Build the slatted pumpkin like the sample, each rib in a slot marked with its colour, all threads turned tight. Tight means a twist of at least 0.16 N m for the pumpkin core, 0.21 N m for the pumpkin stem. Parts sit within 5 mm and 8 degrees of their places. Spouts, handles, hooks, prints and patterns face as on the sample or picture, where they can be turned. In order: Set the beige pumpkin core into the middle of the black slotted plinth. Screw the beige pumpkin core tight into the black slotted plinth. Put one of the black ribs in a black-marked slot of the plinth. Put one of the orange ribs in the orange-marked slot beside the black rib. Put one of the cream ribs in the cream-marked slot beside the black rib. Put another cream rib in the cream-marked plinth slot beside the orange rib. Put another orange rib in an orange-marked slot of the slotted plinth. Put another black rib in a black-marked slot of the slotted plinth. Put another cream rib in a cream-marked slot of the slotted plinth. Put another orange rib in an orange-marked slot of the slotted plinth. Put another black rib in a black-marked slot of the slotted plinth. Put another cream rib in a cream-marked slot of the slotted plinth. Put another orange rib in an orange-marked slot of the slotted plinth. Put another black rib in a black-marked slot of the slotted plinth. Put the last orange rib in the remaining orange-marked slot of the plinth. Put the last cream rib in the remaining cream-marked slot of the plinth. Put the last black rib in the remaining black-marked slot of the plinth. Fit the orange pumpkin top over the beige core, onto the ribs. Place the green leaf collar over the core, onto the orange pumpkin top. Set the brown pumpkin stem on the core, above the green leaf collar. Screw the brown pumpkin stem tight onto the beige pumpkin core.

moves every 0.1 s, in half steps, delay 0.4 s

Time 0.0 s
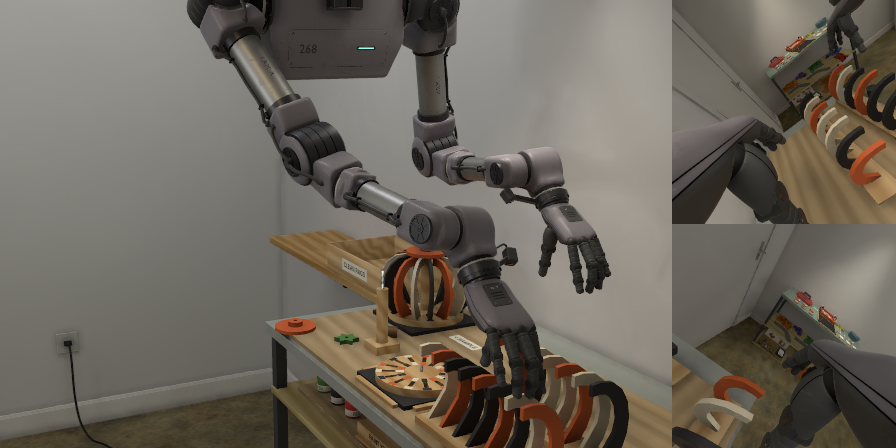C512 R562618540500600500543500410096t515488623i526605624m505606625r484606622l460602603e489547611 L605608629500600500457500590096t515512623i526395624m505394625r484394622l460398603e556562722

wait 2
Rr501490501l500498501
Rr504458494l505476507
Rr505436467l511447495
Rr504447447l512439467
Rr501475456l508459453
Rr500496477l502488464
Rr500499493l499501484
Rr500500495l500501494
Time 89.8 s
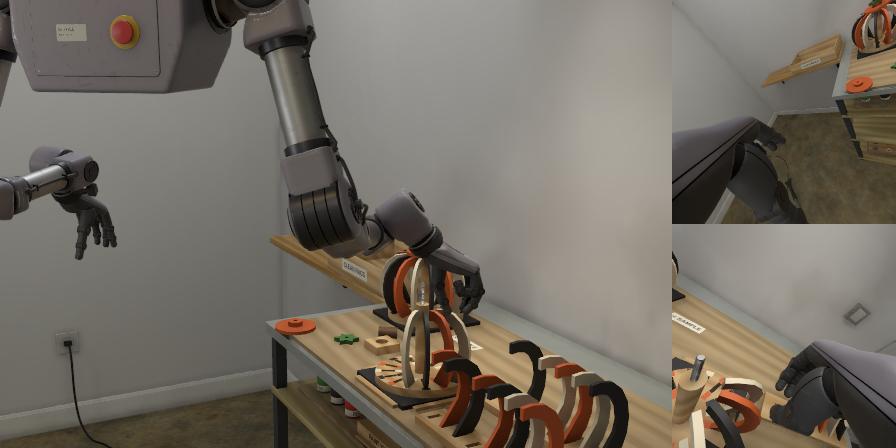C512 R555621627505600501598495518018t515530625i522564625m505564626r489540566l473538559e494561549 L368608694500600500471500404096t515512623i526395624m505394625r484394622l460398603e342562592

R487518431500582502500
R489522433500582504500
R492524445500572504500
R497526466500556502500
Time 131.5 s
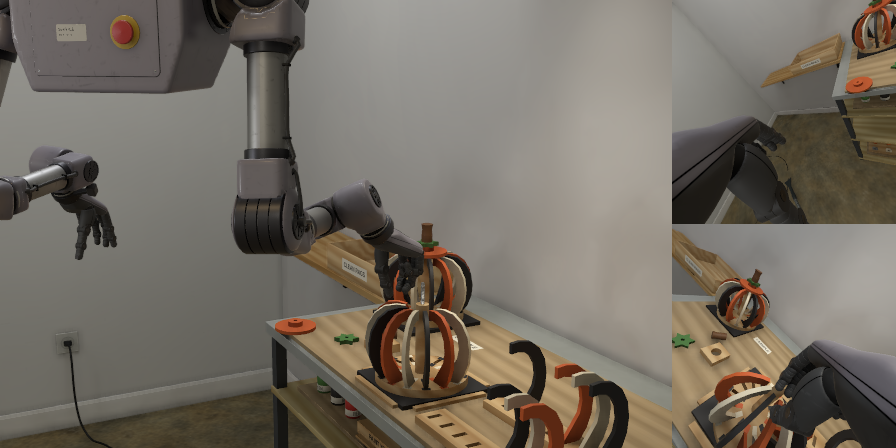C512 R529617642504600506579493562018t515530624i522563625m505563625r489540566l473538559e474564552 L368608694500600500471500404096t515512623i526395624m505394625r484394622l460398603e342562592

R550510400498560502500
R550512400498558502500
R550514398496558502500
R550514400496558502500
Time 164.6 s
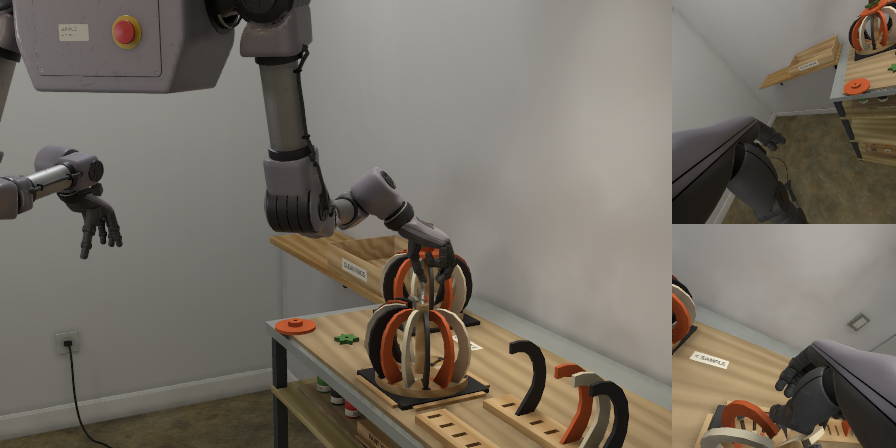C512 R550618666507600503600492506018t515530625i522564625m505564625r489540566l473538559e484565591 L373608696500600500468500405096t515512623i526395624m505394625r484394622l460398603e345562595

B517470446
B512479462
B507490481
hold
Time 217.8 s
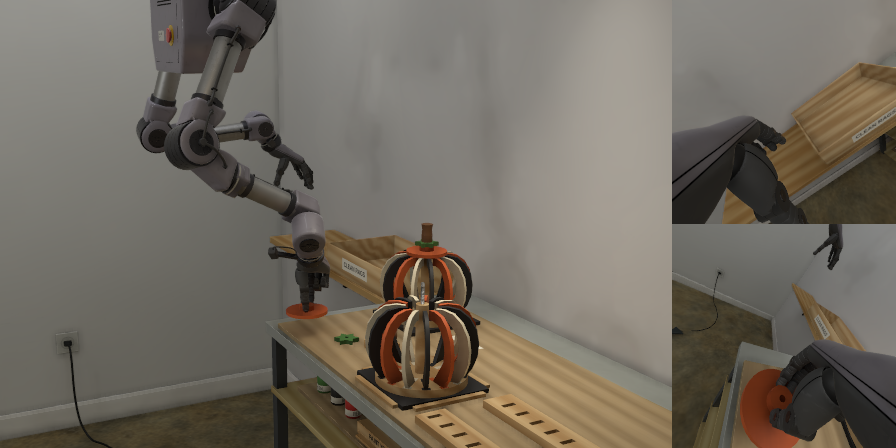C512 R482651728500600500512500599026t513526624i522567625m505568625r488541557l473538553e424551684 L466608885500600500410500456096t515512623i526395624m505394625r484394622l460398603e374562835

R552448448500564498500
R550450448498560498500
R546454448498556498500
R548454446498556496500
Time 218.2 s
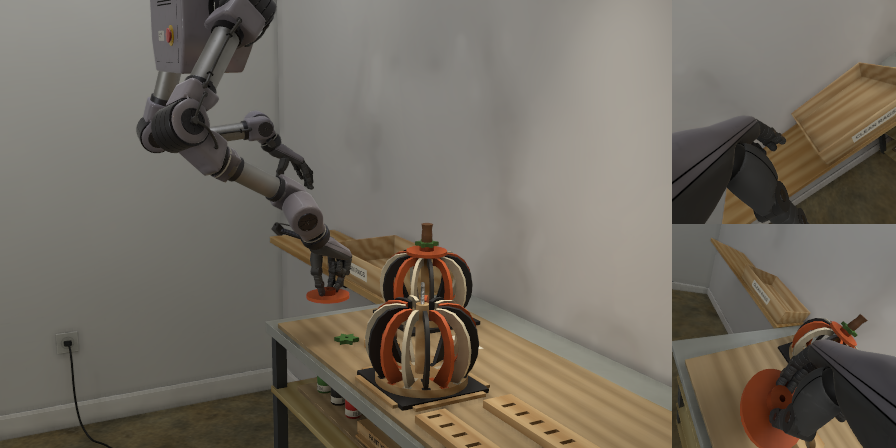C512 R495637715500600501564500577026t514527624i522568625m505568625r488542556l472539551e421540671 L466608885500600500410500456096t515512623i526395624m505394625r484394622l460398603e374562835

R551452440498562498500
R556448432498568498500
R560446427498570498500
R562446423498574498500
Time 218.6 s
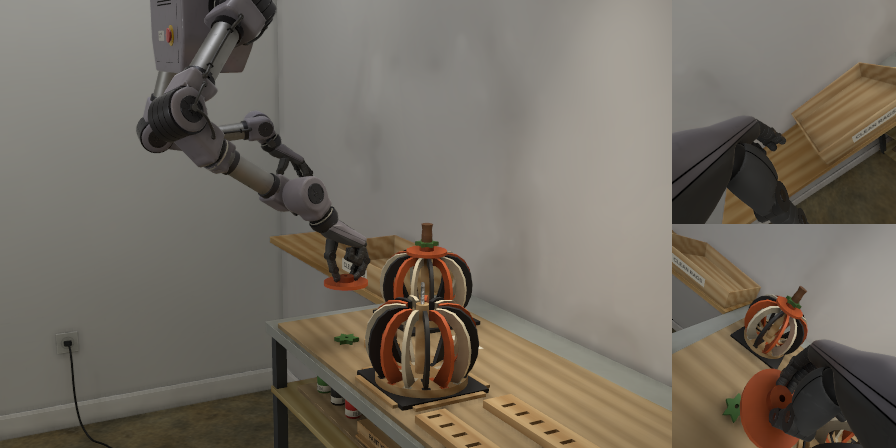C512 R505626704500600501590500543026t514527624i522568625m505568625r488543556l472540551e422534665 L466608886500600500410500456096t515512623i526395624m505394625r484394622l460398603e374562835

R567448417498578500500
R565454413498578500500
R565462409498578500500
R564472407498576502500
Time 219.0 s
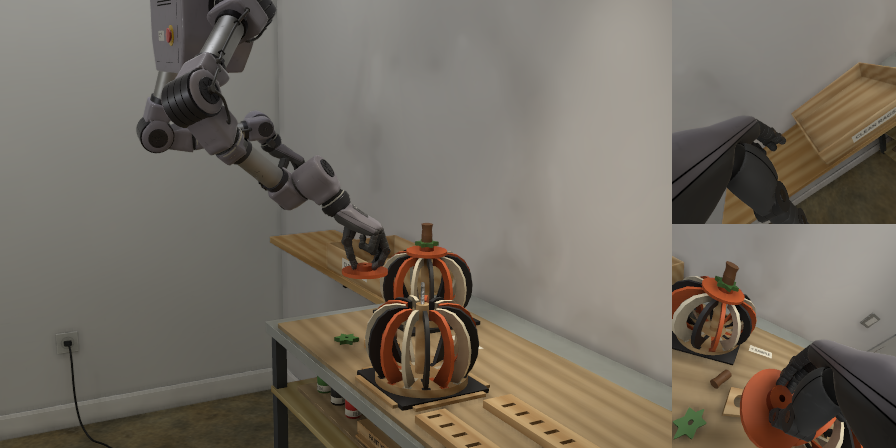C512 R516616691501600500600499499026t514526624i522568625m505568625r488543556l472540551e432525654 L466608886500600500410500456096t515512623i526395624m505394625r484394622l460398603e374562835

R562486405498576502500
R560496402498572502500
R544512423498556500500
R531518444498538500500
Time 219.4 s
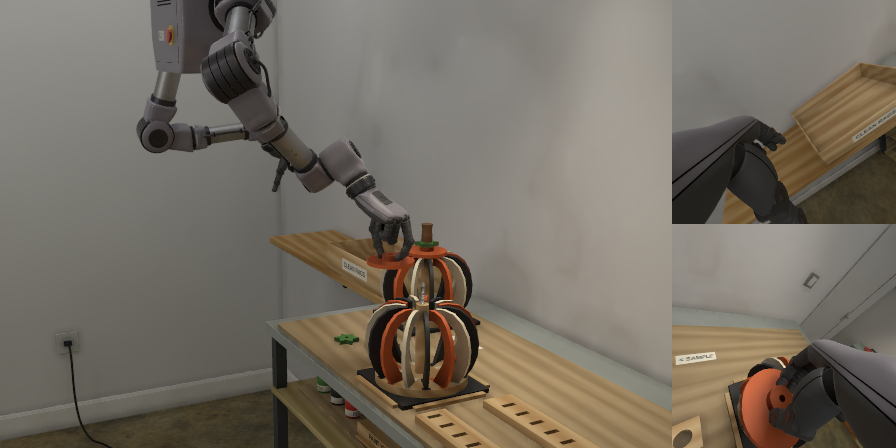C512 R529607674501600501585500447026t514526624i522568625m505568625r488543556l472540551e453512646 L466608885500600500410500456096t515512623i526395624m505394625r484394622l460398603e374562835

R514522471498522500500
R505516486
hold
hold
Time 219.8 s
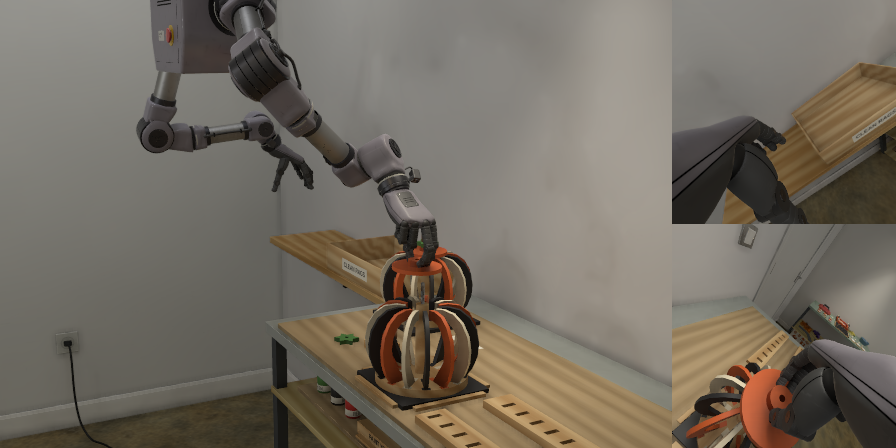C512 R541606656500600501551500414026t514526624i522568625m505568625r488543555l472540551e463515648 L466608885500600500410500456096t515512623i526395624m505394625r484394622l460398603e374562835

hold
Rt506535486
hold
R500504500500500498500
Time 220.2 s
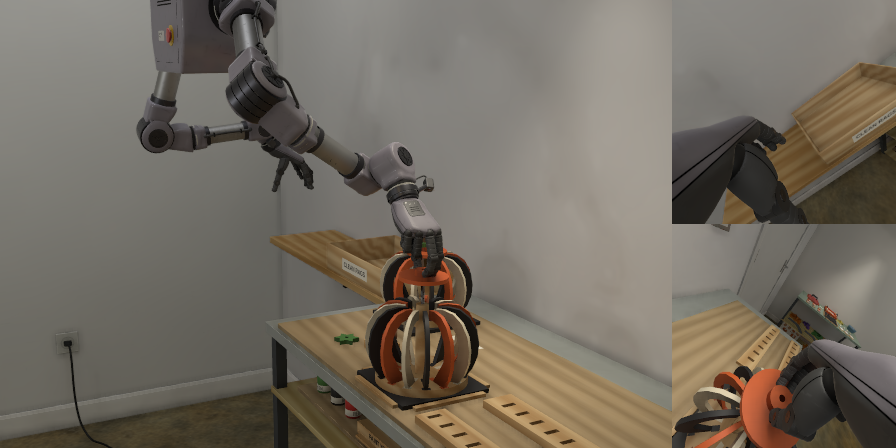C512 R542609653500600500543500410026t514526624i522568625m505568625r488543555l472540551e461523652 L466608886500600500410500456096t515512623i526395624m505394625r484394622l460398603e374562835

R498508498500500496500
R496510498
R498510498
R502508498
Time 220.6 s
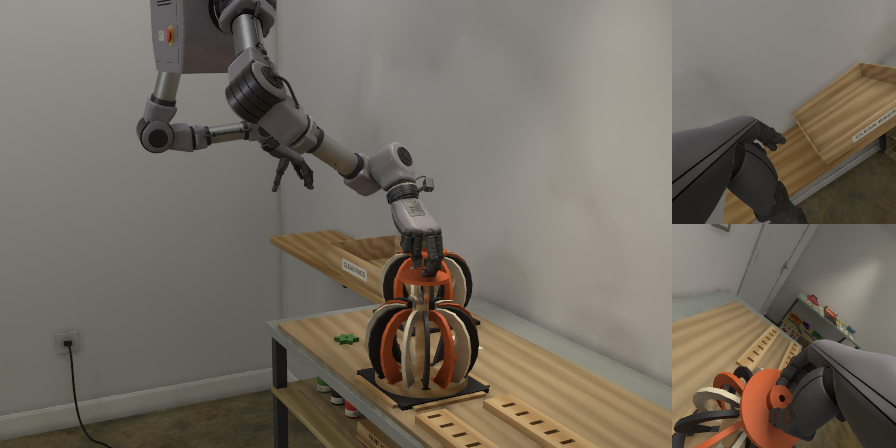C512 R542609652500600500543500410026t515526624i522568625m505568625r488543555l472540551e461523652 L466608886500600500410500456096t515512623i526395624m505394625r484394622l460398603e374562835

R500510500
R500510500
R500512500
R500510500
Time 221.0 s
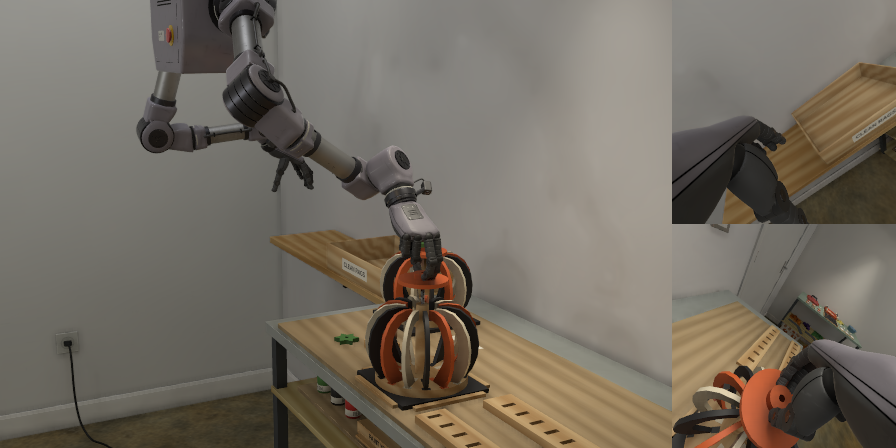C512 R542611652502600500543499410026t515526624i522568625m505568625r488543555l472540551e460525653 L466608885500600500410500456096t515512623i526395624m505394625r484394622l460398603e374562835

R500510500
R500510500
R500512500
R500512500
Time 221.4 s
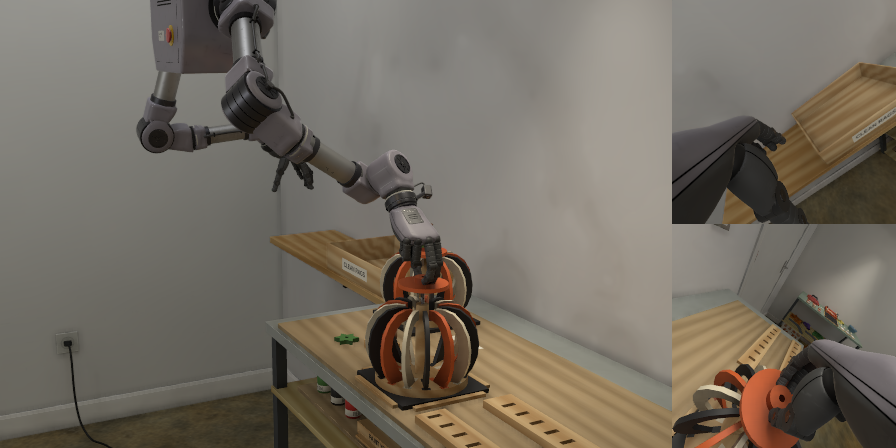C512 R542613652502600500543499410026t515526624i522568625m505568625r488543555l472540551e459529655 L466608886500600500410500456096t515512623i526395624m505394625r484394622l460398603e374562835

R502510500
R500510500
R500512500
R500512500
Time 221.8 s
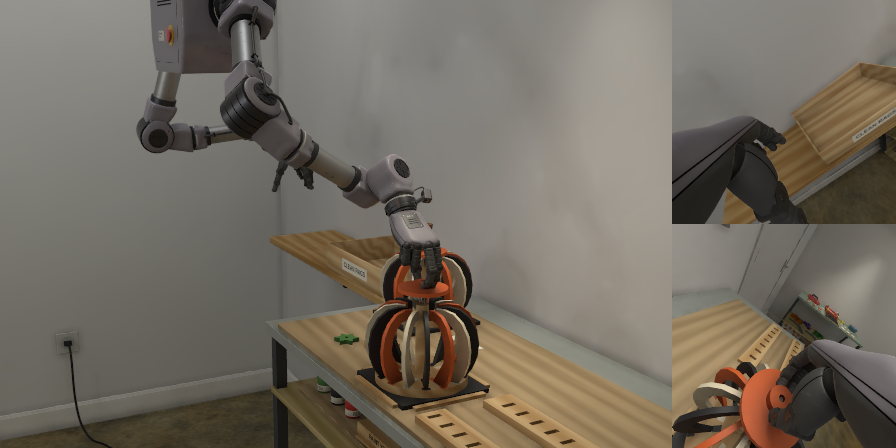C512 R542615652502600500543499410026t515526624i522568625m505568625r488543555l472540551e458531657 L466608886500600500410500456096t515512623i526395624m505394625r484394622l460398603e374562835

R500510500
R500510500
R500512500
R500510500
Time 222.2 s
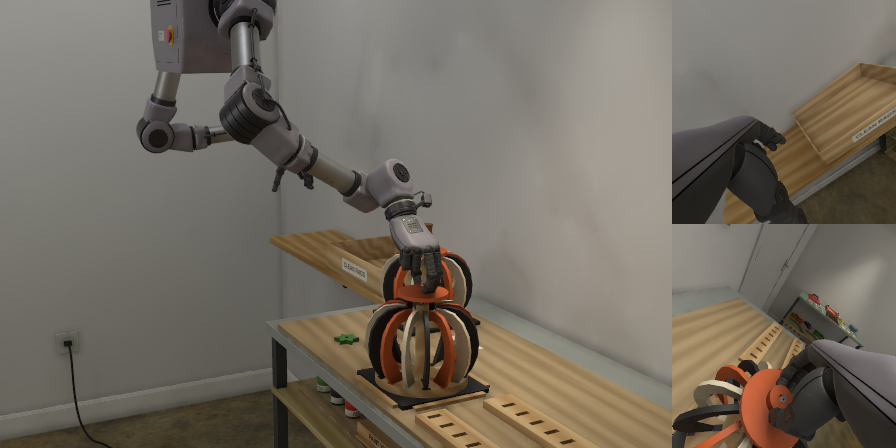C512 R542618652502600500543499410026t515526624i522568625m505568625r488543555l472540551e457534659 L466608885500600500410500456096t515512623i526395624m505394625r484394622l460398603e374562835

R500510500t505533487m500485495
R500510500t502517496i499490498m500493498
R500508500t500499500i500500501m500499500
Ri500501500m500501500
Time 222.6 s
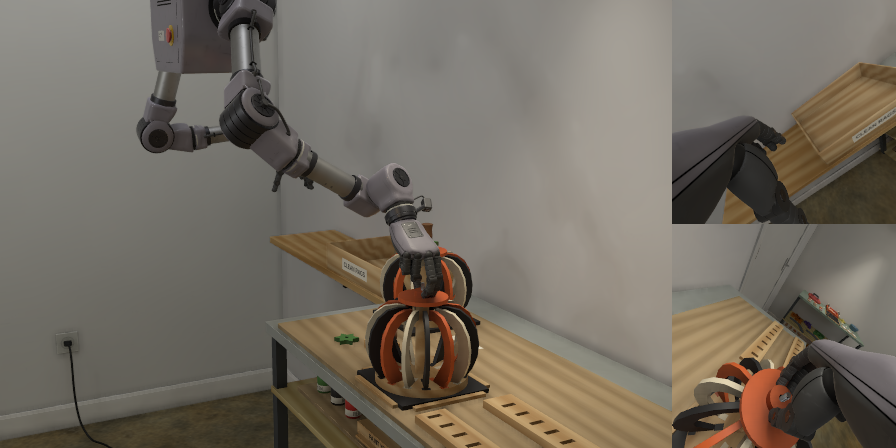C512 R542620652502600500543499410026t515526624i522568625m505568625r488543555l472540551e457537661 L466608886500600500410500456096t515512623i526395624m505394625r484394622l460398603e374562835

R500500500
Rt500500499i500501499m500501499
Rt500499500i500501500m500501500
Rt500495500i500505500m500505500r500500501l500500501
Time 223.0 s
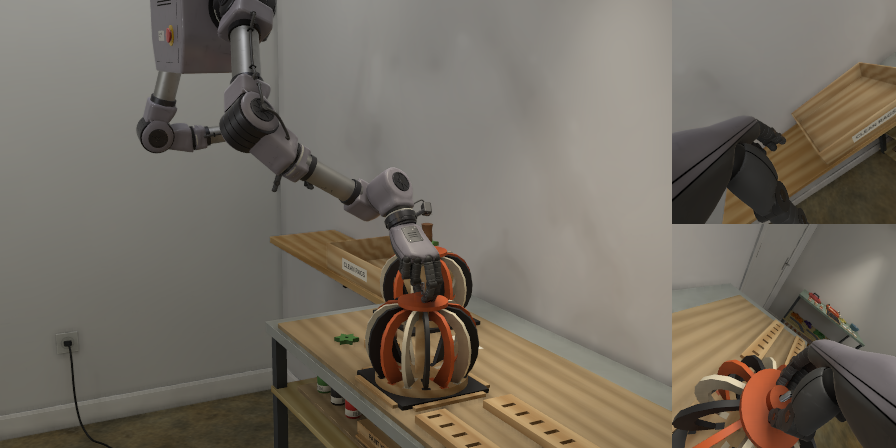C512 R542622652502600500543499410028t515525624i522568626m505568625r488543555l472540551e457538662 L466608886500600500410500456096t515512623i526395624m505394625r484394622l460398603e374562835

Rt500491500i501508500m500510500r500499505l500499504
Rt500488500i501510500m500511500r500498507l501497505
Rt500493500i501506500m500507500r500497507l501498506
Rt500501500i500500499m500500501r500499505
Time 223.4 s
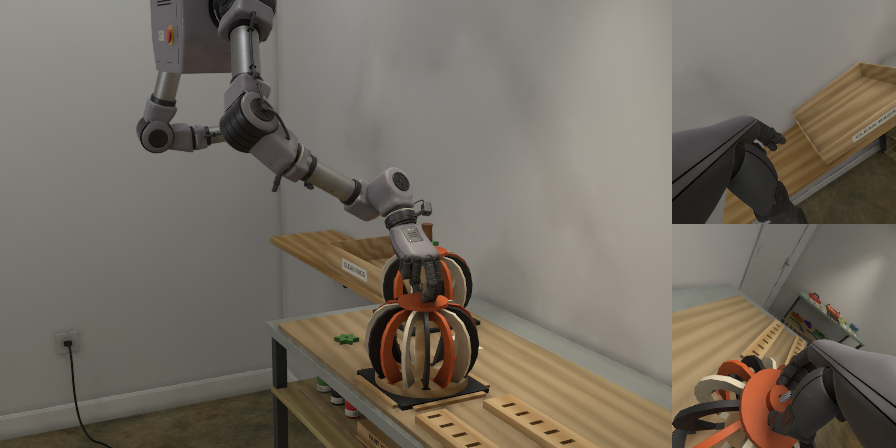C512 R542622652502600500543499410032t515523624i523570625m505570625r488543555l472540551e457539662 L466608885500600500410500456096t515512623i526395624m505394625r484394622l460398603e374562835

R500498500t501500500i500501500m500501500r500500504l500500503
Rt500499500i500502500l500500502
R500498500
hold
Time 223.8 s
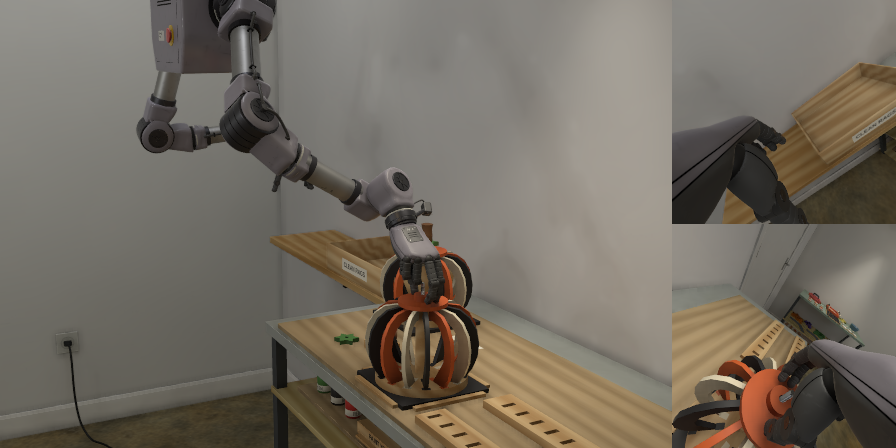C512 R542622652502600500543499410052t515513624i523579626m505580625r489540562l473537556e457539662 L466608886500600500410500456096t515512623i526395624m505394625r484394622l460398603e374562835

hold
hold
R500482500
R500462500
R500448500502496500500
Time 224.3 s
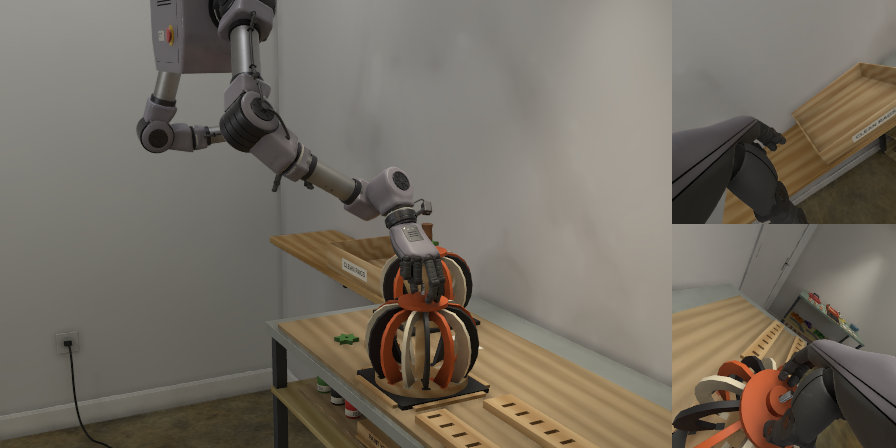C512 R542622652502600500543499410054t515513624i524581625m505581625r489540566l473538559e457538662 L466608886500600500410500456096t515512623i526395624m505394625r484394622l460398603e374562835

R499446508502488500500t500499500i500501500
R503458536500466500500
R505474569500442500500
R495500592500430500500
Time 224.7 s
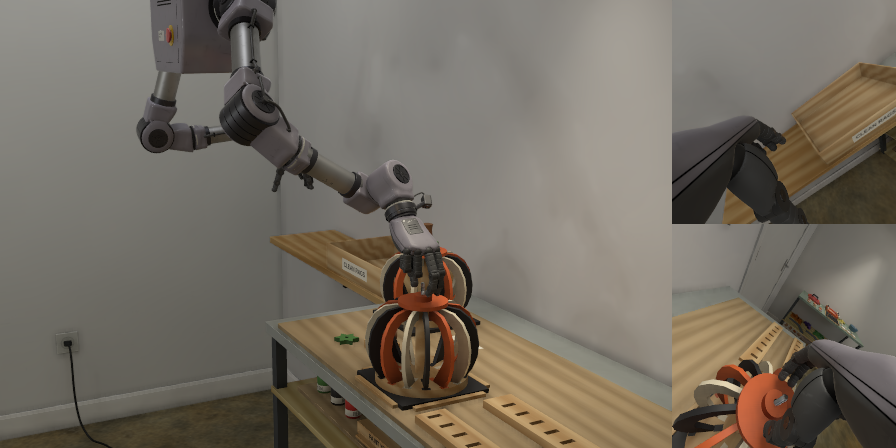C512 R542617652502600500543499410054t515512624i524581625m505581625r489540566l473538559e457535659 L466608885500600500410500456096t515512623i526395624m505394625r484394622l460398603e374562835

R484518599500428500500
R472536600500428500500
R466546596500424500500
R459556585500424500500
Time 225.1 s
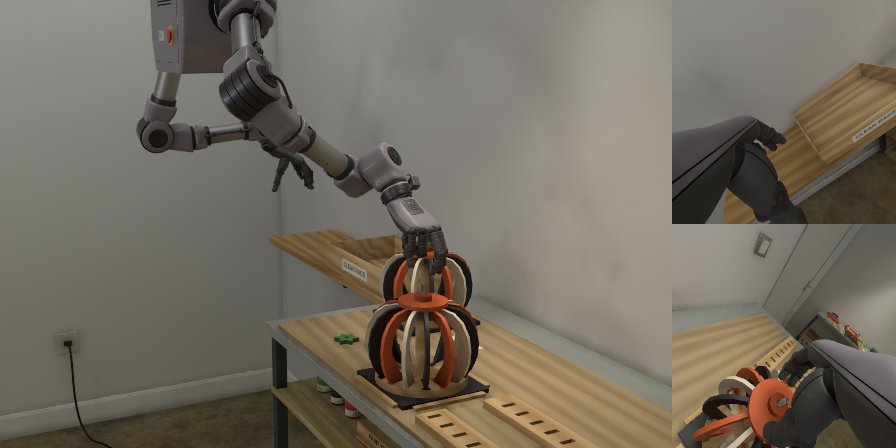C512 R543609662502600501567499426055t515512624i524582625m505581625r489540566l473538559e458522651 L466608886500600500410500456096t515512623i526395624m505394625r484394622l460398603e374562835

R454564579500422498500
R452564570500424498500
R453564564500424500500
R455560557502430500500
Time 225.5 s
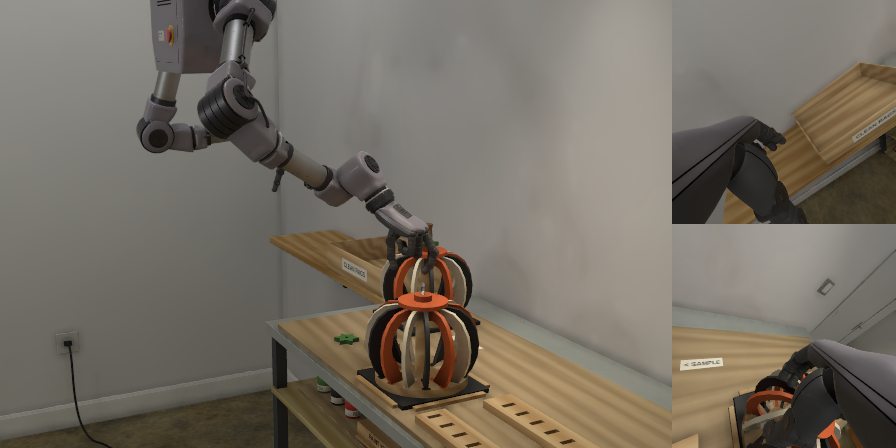C512 R537616681501600500595499470055t515512624i524582625m505581625r489540566l473538559e447531656 L466608885500600500410500456096t515512623i526395624m505394625r484394622l460398603e374562835

R458558551502434500500
R458556545502436500500
R458554543500436500500
R457554541500434500500
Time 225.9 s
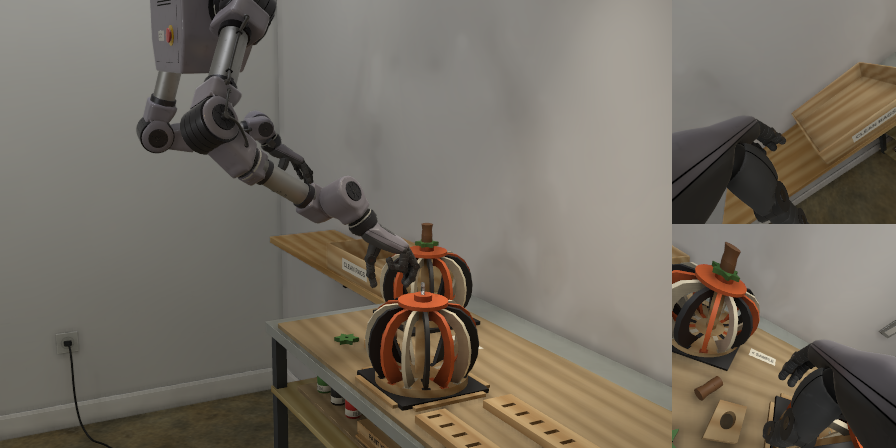C512 R527629695501600500598499522055t515512624i524582625m505581625r489540566l473538559e437540665 L466608885500600500410500456096t515512623i526395624m505394625r484394622l460398603e374562835

R457556539500434502500
R455562539502426502500
R457564539502424502500
R457564537500422502500
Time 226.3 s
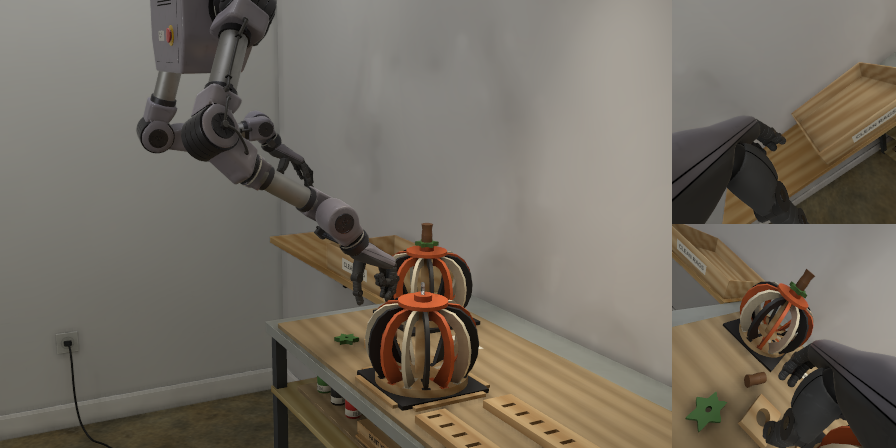C512 R518640704501600501578499562055t515512624i524582625m505581625r489540566l473538559e436544670 L466608886500600500410500456096t515512623i526395624m505394625r484394622l460398603e374562835

R464558529500432502500
R474546520500448502500
R485530509500468502500
R494518506
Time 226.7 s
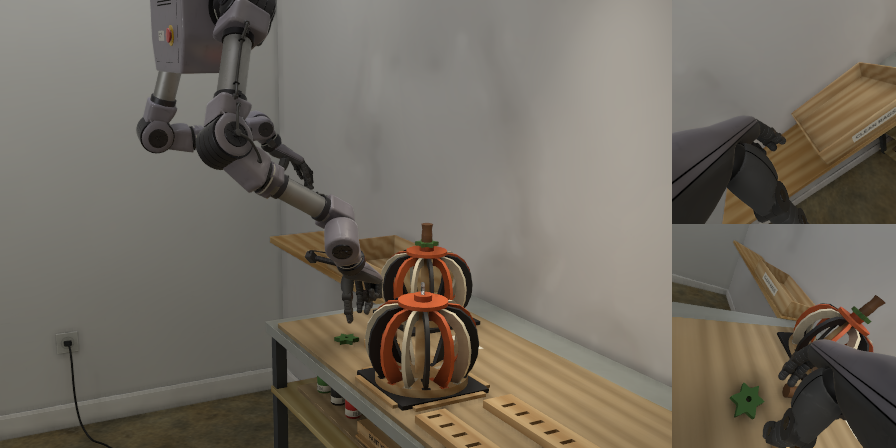C512 R509653711501600500538499592055t515512624i524582625m505581625r489540566l473538559e443549674 L466608885500600500410500456096t515512623i526395624m505394625r484394622l460398603e374562835

R498510502
hold
hold
hold
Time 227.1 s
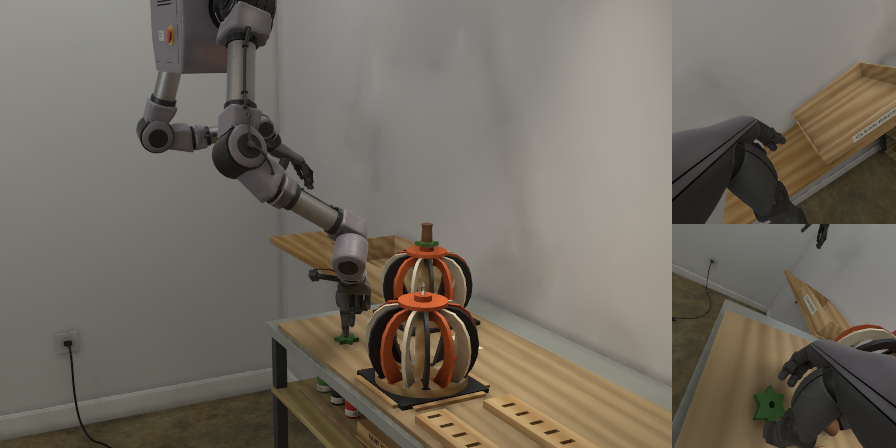C512 R505661714500600500507500600055t515512624i524582625m505581625r489540566l473538559e449556684 L466608886500600500410500456096t515512623i526395624m505394625r484394622l460398603e374562835

Rt500503500i500498500m500498500
R500502500t500502500i500499500m500499500
R500506500t501511499i500495499m500495499r500500499l500500499
R500510500t500501500i500499500m500499500r500499500l500500501
R500512500t500504500i500497500m500498500l500500501
R500512500t500497501i500499501r500500501l500500501
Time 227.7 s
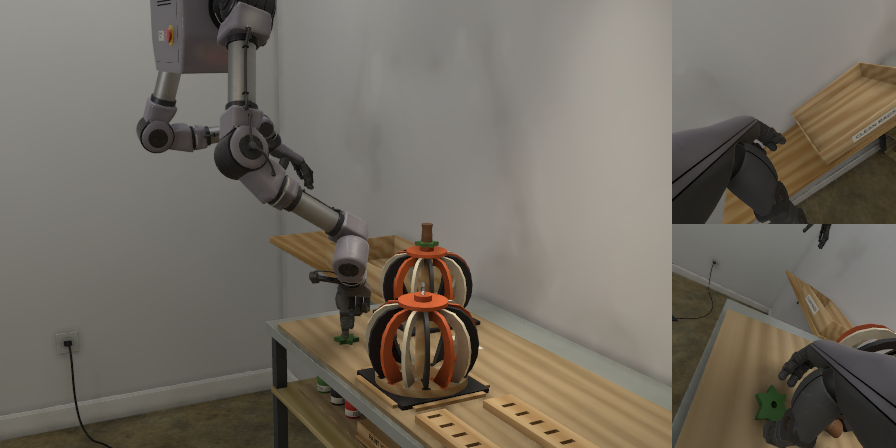C512 R505662715500600500507500600053t515513624i524581625m505581625r489540566l473538559e450556685 L466608886500600500410500456096t515512623i526395624m505394625r484394622l460398603e374562835

R500510500t500499500i500499500
R500508500
R500508498
R502506500
